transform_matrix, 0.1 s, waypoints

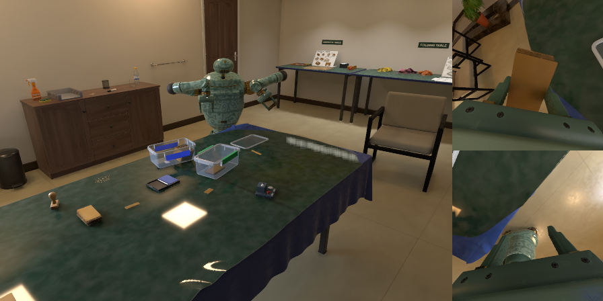R 521 -170 182, 0 0 -100, 7 -100 0, 80. L 524 342 199, 35 60 -72, 18 -80 -57, 64. Base. Camera 2846 -290 800, -92 11 -38, 12 99 -1
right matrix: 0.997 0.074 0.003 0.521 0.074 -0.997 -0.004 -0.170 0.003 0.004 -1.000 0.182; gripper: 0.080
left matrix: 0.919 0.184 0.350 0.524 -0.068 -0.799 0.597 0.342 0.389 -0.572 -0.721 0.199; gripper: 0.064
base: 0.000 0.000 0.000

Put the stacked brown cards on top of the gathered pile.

left matrix: 0.918 0.184 0.351 0.524 -0.068 -0.799 0.597 0.342 0.390 -0.572 -0.721 0.199; gripper: 0.057
base: 0.004 -0.016 0.017
